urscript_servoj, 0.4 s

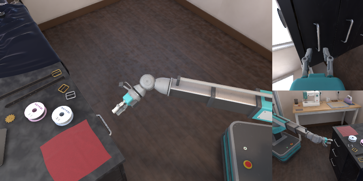R joints 6 151 151 60 -55 18, 952 50 125, 64 65 -41, -29 -30 -91, 30. Torso joints 273. Camera 773 474 905, 12 -58 -81, -99 -17 -2
servoj([0.0985, 0.151, 0.151, 1.0422, -0.9642, 0.3220])
rq_move(146)
set_torso([0.273])

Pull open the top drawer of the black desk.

servoj([0.0555, 0.163, 0.163, 0.9207, -0.9623, 0.4112])
